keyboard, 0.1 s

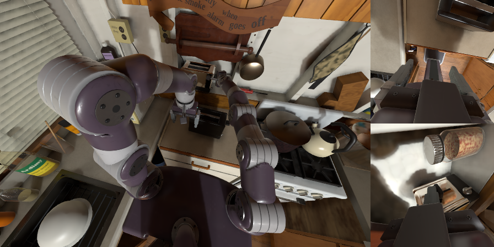R 222 537 772, -4 40 91, 1 92 -40, 0. L -1 477 334, 0 100 0, 97 0 -24, 94. Camera 1698, 0 83 56, 100 0 0

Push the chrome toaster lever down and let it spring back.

R> f5
